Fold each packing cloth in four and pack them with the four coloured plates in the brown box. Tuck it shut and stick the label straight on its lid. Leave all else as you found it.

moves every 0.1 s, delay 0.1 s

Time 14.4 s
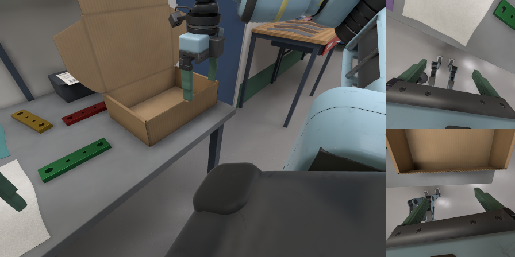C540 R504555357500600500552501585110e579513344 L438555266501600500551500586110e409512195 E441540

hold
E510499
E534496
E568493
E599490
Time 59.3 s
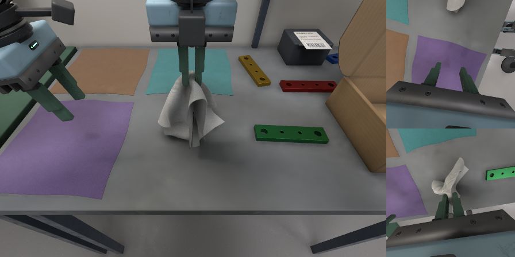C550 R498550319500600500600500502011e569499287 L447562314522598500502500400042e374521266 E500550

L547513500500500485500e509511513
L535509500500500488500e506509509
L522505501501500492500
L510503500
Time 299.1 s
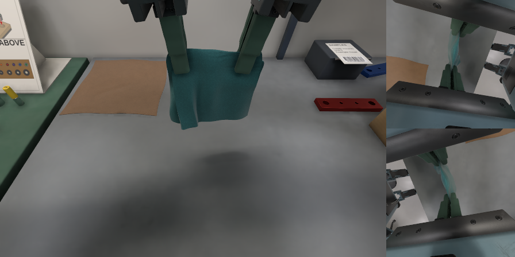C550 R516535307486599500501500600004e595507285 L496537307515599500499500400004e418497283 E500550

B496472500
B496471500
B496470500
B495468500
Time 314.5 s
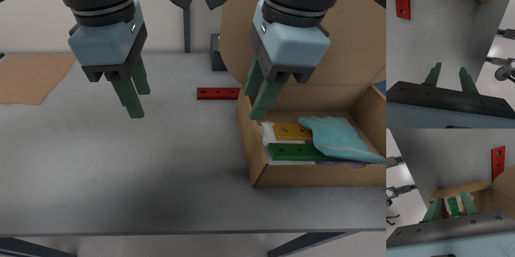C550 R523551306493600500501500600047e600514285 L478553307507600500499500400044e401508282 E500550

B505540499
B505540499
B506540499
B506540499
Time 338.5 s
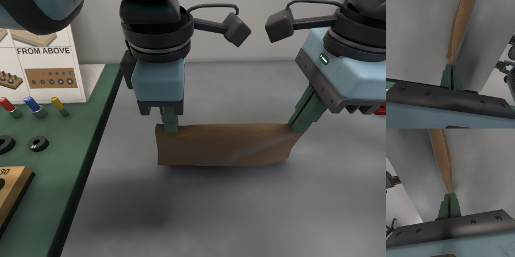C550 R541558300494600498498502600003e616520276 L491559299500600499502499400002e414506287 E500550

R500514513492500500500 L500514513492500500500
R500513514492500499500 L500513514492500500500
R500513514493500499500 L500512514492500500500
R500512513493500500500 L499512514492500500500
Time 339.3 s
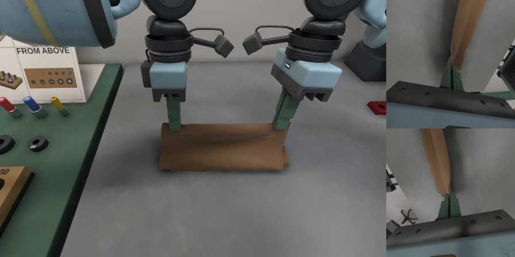C550 R541569311495597475498525597003e608527283 L491571310500597475502475403002e419518293 E500550

R500511514493500500500 L500511514493500500500
R500511514493500499500 L500510514493500499500
R500510514494500499500 L500510514494500500500
R500510515494500500500 L499510515494500500500
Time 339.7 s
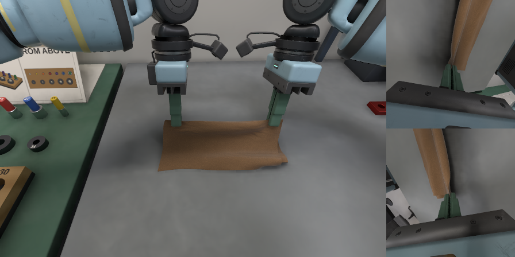C550 R541574317495593464498536593003e603531287 L491575316501593465501465407002e424524295 E500550

R500510515494500500500 L500510515494500500500
R500510515494500500500e482503509 L500509516494500500500
R500509515495500499500e482499508 L500509515495500500500
R500508514495500500500e482496507 L500508514495500500500
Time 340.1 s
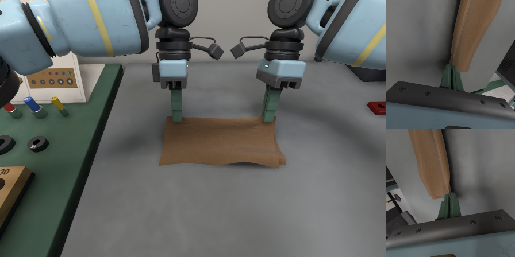C550 R541578323495589455498545589003e596534291 L491580323501590456501456410002e431529296 E500550

R500506511496500500500 L499506510496500500500
R500502508 L500502507498500500500
R500503502499500499500 L500503503
hold
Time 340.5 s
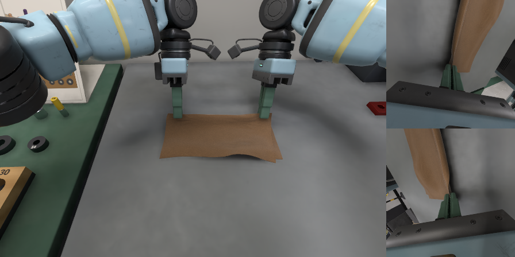C550 R540581328495587450498550587003e590533293 L491583327501587451501451413002e438532297 E500550

R500500500
hold
R500500500500500501522 L500500500499500500522
hold
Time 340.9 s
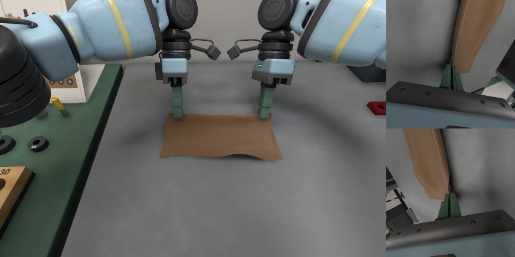C550 R541581328496587450498550587003e589533294 L491583328501587451501451413004e438533297 E500550

hold
hold
hold
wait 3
R500499506501500500500 L500499505501500500500
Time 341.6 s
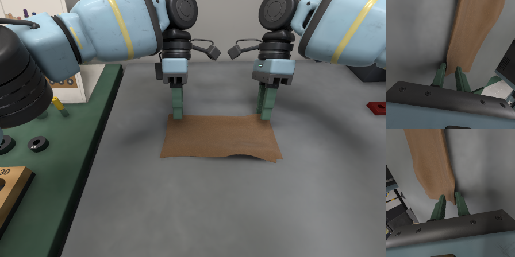C550 R541581328495586450498550587025e589533294 L491583328501586450501450414024e439533297 E500550

R500498511502500499500 L500498511503500500500
R500494514505500499500 L500494514506500500500
R500490514509500500500 L500489513508500500500
R500482509512500501500 L500482508512500500500
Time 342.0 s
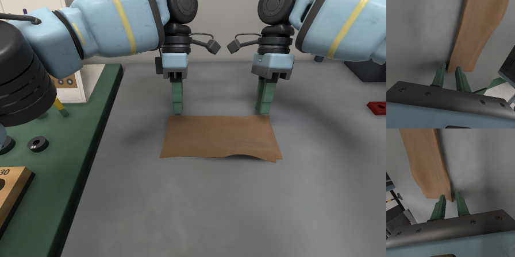C550 R540579334496590457498543590025e587531294 L491580333501590457501457410024e441530297 E500550

R500477503514501500500 L500478503514500500500
R499479500514503500500e519481490 L499480501514502500500e481476496
R499486498512505500506 L500486500511505499506
R498493495508509500500 L502492501507509497500
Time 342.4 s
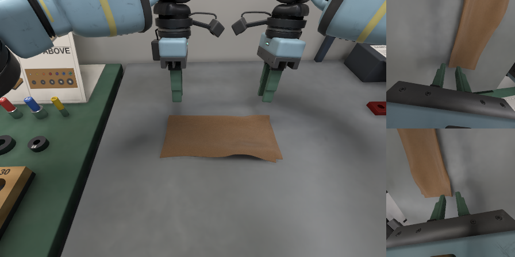C550 R540571334495596474501526596025e593526291 L490573334500596474499474404024e435523296 E500550

R497496492506513500506 L504496502505513496508
R495497488505515500500 L506498501504514496500
R493497485505515500505 L506497501503514496504
R492498483505514500500 L508497501503514495500
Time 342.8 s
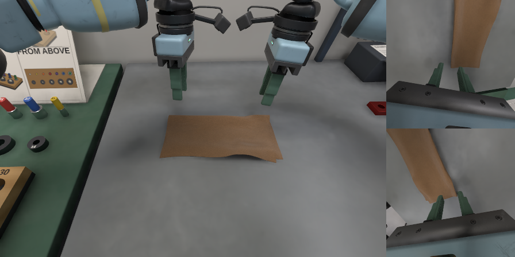C550 R539569330491598485520517596039e600523287 L492571334501598481480482404038e432521295 E500550

R491498482504514501504e512493491 L509499502503515495505
R490498481504515501500 L510499503503515496500
R490499480504515500505 L511498502503514496504e506498500
R490499481505515500500 L511498502504514496500e503497499
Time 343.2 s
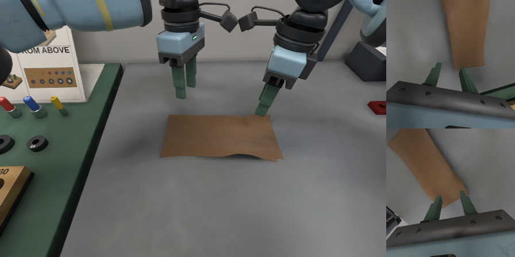C550 R535568322489599494541510591048e605520283 L496569335504599485458488410047e433521295 E500550

R490499482505515500504 L510499502504514496505e503500500
R490499483504515500500 L510500502503515496500e503503500
R490499485504515500504 L510500502503515496504e503502500
R490499488504515500500 L510500502503514496500
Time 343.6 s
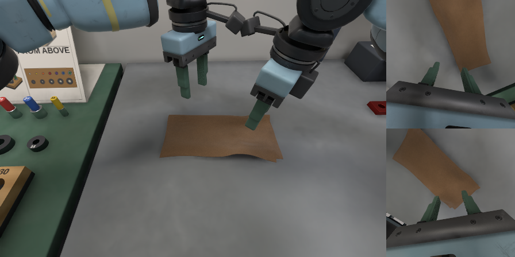C550 R530568314489599506563502578056e607516281 L501569336508599489436497423056e435522295 E500550

R491500490503515500504 L509500500502514497503
R492501492501515500500 L508501499501515499500
R492501492500515500503 L508502498500515500504
R492502493500515500500 L508503496500515500500
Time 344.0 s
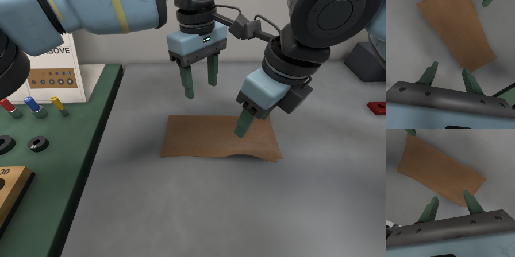C550 R526568310491599511579500561063e605514281 L505570336508599489421500439063e439523296 E500550

R491504493500515500503 L508503494500516500503
R491505493499516500500e490493503 L508504494500516500500
R492505493499516500504 L509505493500515500504
R492505493500515500500 L509506491500515500500e506500499
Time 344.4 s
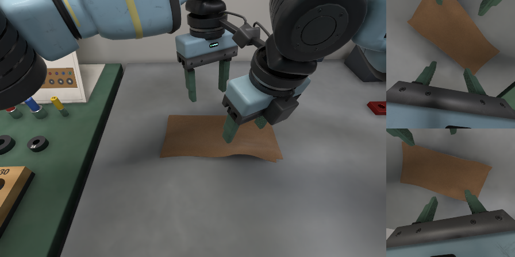C550 R523569307494599512590500543070e602511283 L508571334506599487410500457070e442524296 E500550

R492505494500515500503 L508506490500515500503
R491506495500515500500 L509506490500515500500
R491508495500516500504 L509507490500515500503
R492508496500515500500 L509508489500515500500
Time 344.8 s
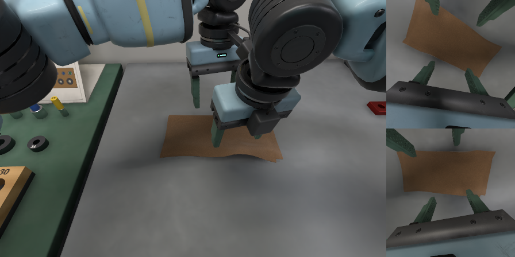C550 R519572305497599514598500521077e597510284 L512574329503599486402500479076e445525296 E500550

R493507497500514500500 L508508490500514500500
R494505498500510500500 L506505492500510500500
R496503499500506500500 L504503495500506500500
R498502500500503500500 L502502498500503500500
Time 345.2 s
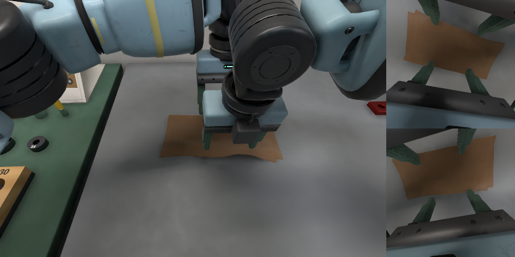C550 R516575303500599514600500503077e593509286 L515576325501599486400500496076e447527296 E500550

R500501500
hold
hold
R499501502 L499501501
R499503504500501500500e498498500 L499504502500501500500
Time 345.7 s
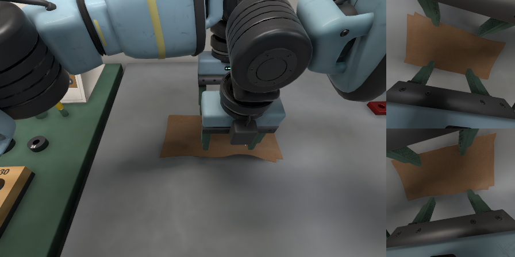C550 R516575304500599514600500502077e592509287 L516577325500599486400500498076e448527296 E500550

R498507507 L498508503499501500500
R497510508501502500500 L498511503498502500500
R497512507502502500500 L498512503
R498512505 L499513502499502500500e503504501
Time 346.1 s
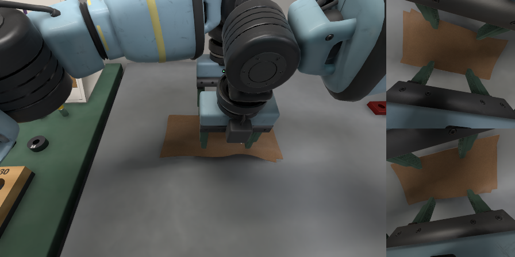C550 R515578306500599515600500500077e591510287 L515580326500599485400500500076e448529296 E500550

R499513503501501500500 L500513501
R499513501 L501512500
R500510500 L500509500
R500506500 L500505500
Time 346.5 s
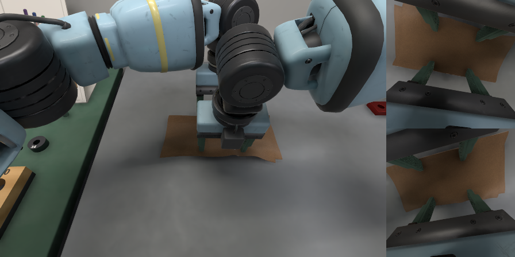C550 R514584308501599516600500498077e589513289 L515586327500599484400500502076e448532296 E500550

L500503500
hold
R500503500
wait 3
R500502500500500501490 L500502500500500500490
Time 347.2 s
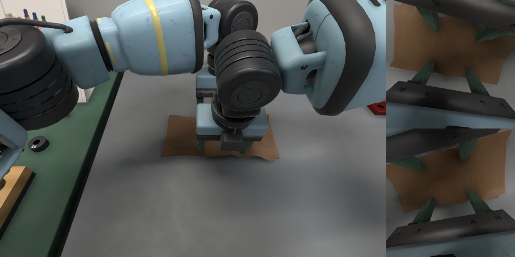C550 R514585308501599517600499498077e589513290 L515587327500599484400500502076e448533296 E500550

R500502500500500501490 L500502500500500500490
L500502500500500500495
L500502501500500500503
R500502500499500500492 L500502501500500500490
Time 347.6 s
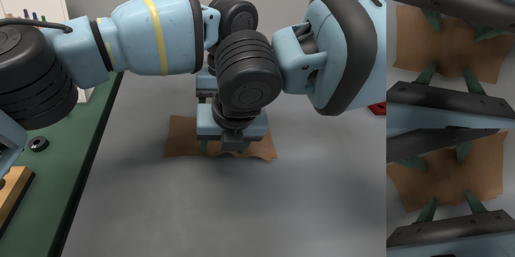C550 R514585308501599517600500498068e589513289 L515587327500599484400500502068e448533296 E500550

L500502500499500500490
R500502500500500501500
hold
L500502500
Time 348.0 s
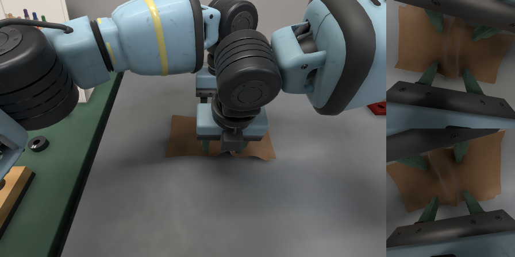C550 R514585308501599517600500498060e589513289 L515587327500599483400500502059e448533296 E500550

R500502500500500500491 L500502500500500500491
R500502500500500500490
R500502500500500500503
L500502500500500500503
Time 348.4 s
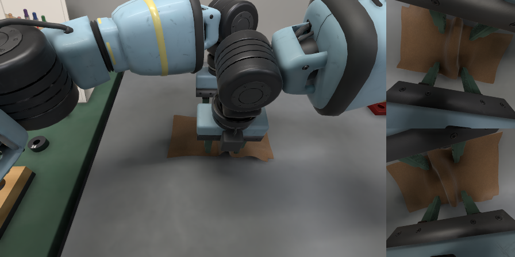C550 R514585308501599517600500498050e589513289 L515587327500599484400500502051e448533296 E500550

hold
hold
R500502500499500501490 L500502501500500500490
R500502500499500501490 L500502501500500500490
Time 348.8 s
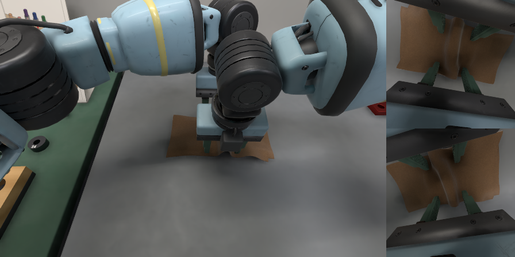C550 R514585308501599517600500498054e589513289 L515587327500599484400500502053e448533296 E500550

R500502500500500500490 L500502500500499500490
hold
R500502500500499500504
L500502501500500500503
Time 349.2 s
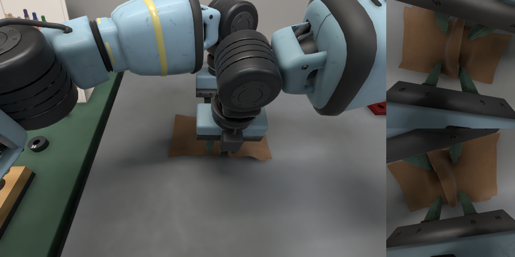C550 R514585308501599517600500498042e589513289 L515587327500599484400500501043e448533296 E500550

hold
hold
R501502500499500501490 L500502500499500500490
R501502500499500501490 L500502500499500500490
